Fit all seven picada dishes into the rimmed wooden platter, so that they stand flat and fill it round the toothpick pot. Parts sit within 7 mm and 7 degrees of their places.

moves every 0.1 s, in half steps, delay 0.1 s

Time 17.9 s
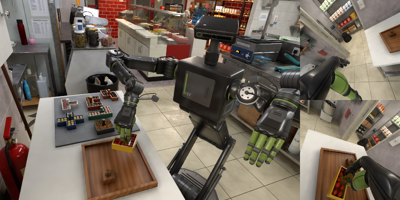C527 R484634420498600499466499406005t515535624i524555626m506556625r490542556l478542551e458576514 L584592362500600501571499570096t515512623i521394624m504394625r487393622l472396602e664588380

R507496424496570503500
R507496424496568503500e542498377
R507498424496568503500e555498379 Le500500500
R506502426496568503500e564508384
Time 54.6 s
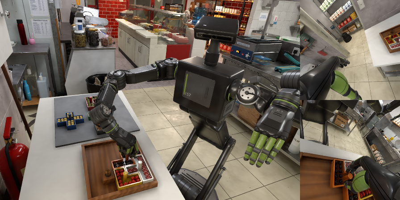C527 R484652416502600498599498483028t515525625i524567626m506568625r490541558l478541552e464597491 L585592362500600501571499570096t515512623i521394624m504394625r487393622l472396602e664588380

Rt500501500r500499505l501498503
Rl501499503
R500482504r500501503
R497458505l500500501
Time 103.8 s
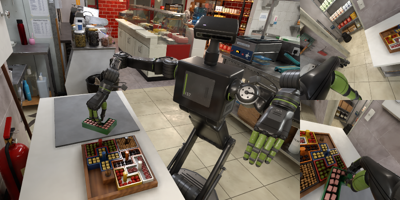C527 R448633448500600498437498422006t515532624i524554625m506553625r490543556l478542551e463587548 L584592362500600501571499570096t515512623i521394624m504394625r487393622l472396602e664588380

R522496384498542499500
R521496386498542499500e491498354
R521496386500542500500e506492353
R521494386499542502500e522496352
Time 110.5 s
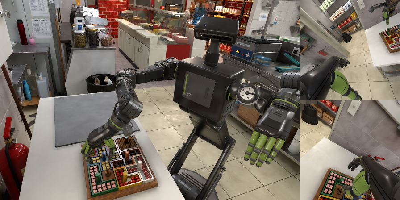C527 R464625382499600496402498478056t514511624i524583625m506583626r490540566l478539559e478586466 L585592362500600501571499570096t515512623i521394624m504394625r487393622l472396602e664588380

R564480476503462499500
R564490476503462499500
R563496477503462499500
R560498478503462499500
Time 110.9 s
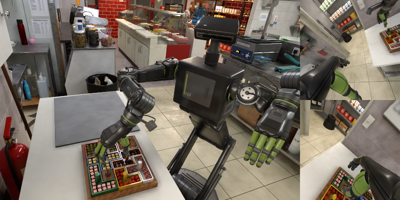C527 R477622377499600498412499452060t514509624i524584625m506584626r490540566l478539559e480583464 L585592362500600501571499570096t515512623i521394624m504394625r487393622l472396602e664588380

R556498481502466501500e513496489
R548498483500472500500
R534498489501480498500
R522498494501488498500
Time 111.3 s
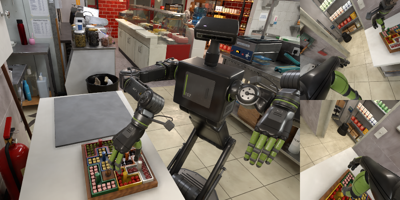C527 R489622372499600500426499433060t514509624i524584625m506584626r490540566l478539559e482583462 L585592362500600501571499570096t515512623i521394624m504394625r487393622l472396602e665587381

R508498498500494500500
R501498503
hold
hold
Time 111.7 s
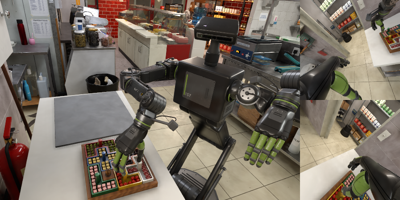C527 R490622371499600500429500430060t514509624i524584625m506584626r490540566l478539559e483583461 L585592362500600501571499570096t515512623i521394624m504394625r487393622l472396602e665587381

hold
hold
hold
R499496506
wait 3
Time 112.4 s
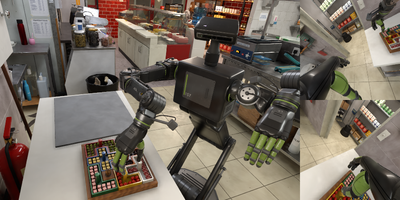C527 R490622372499600500429500430060t514509624i524584625m506584626r490540566l478539559e483583462 L585592362500600501571499570096t515512623i521394624m504394625r487393622l472396602e665587381

R501498503
hold
hold
hold
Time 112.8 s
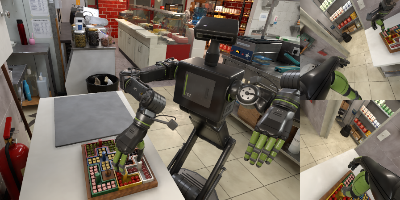C527 R490622372499600500429500430060t514509624i524584625m506584626r490540566l478539559e483583462 L585592362500600501571499570096t515512623i521394624m504394625r487393622l472396602e665587381

hold
hold
hold
hold
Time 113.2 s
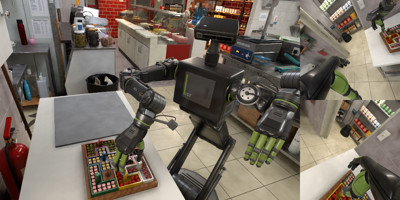C527 R490622372499600500429500430060t514509624i524584625m506584626r490540566l478539559e483583462 L585592362500600501571499570096t515512623i521394624m504394625r487393622l472396602e665587381

done
